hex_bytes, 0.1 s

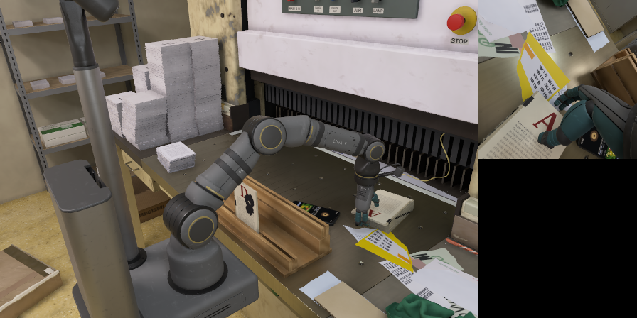R 346 645 955, 41 82 40, -59 58 -57, 54, tips 13 6 104, 18 73 106, 4 73 105. Base. Camera 1565, -3 42 91, 100 6 0

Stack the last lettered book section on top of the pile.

800800800800800800532800800800800800800800800800800800800
